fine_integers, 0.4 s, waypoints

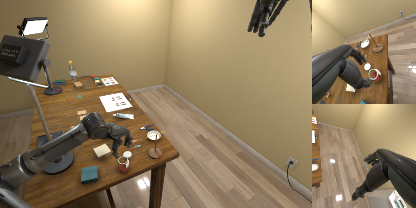R 710 17 694, 0 0 -100, 100 0 0, 114, tips 18 -13 147, 25 124 148, 5 125 149, -15 125 145, -33 123 122. L 519 463 149, 0 0 -100, -98 19 0, 62, tips 18 -16 148, 28 -96 149, 7 -96 149, -12 -48 79, -26 -47 71. Camera 21 190 747, 83 20 -52, 27 -96 6
70993,1687,69400,-22213,-22216,51,11420,1774,-1265,14698,2509,12408,14843,469,12464,14913,-1493,12508,14473,-3344,12295,12239,51913,46340,14920,-19999,24211,-69,6195,1823,-1602,14824,2796,-9602,14939,725,-9553,14915,-1198,-4806,7857,-2569,-4653,7091

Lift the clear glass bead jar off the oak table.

70959,1667,69370,-22214,-22218,27,11420,1774,-1264,14699,2510,12407,14843,469,12463,14914,-1494,12507,14473,-3344,12294,12240,51899,46250,12857,-20004,24211,-70,5533,1823,-2002,14824,2796,-9402,14939,725,-9353,14915,-1135,-4827,7870,-2514,-4647,7020
